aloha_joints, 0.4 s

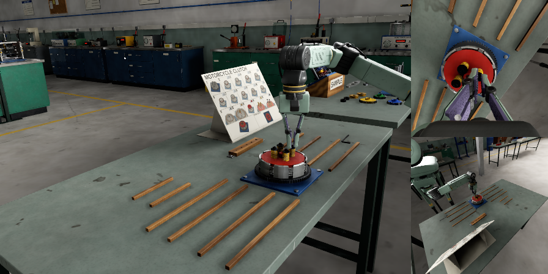R joints -16 114 -86 91 114 -94 157, 448 475 115, -1 0 -100, -75 -66 1, 5. Torso joints 606. Base. Camera -206 1265 468, 77 -55 -31, -59 -80 -4
[-0.281, 1.988, -1.496, 1.580, 1.997, -1.635, 2.734, 0.04, 0.606, 0.000, 0.000, 0.000]

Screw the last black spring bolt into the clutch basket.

[-0.282, 1.987, -1.496, 1.584, 1.995, -1.636, 2.732, 0.14, 0.606, 0.000, 0.000, 0.000]
